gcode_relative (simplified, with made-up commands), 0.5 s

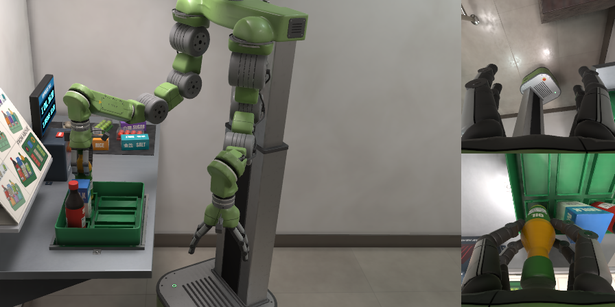R 532 -71 148, 0 0 -100, 43 90 0, 38, tips 19 -27 146, 18 26 146, -18 26 146, -18 -27 146. L 323 488 125, 0 0 -100, 79 -62 0, 126, tips 18 74 147, 18 -74 147, -18 -74 147, -18 74 147. Base. Camera 938 1430 968, -50 -75 -44, -85 52 8

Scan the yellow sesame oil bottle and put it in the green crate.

T1 G91 G1 X-0.2 Y-0.5 Z-27.1 A-0.1 B0.2 C0.0 S22.6
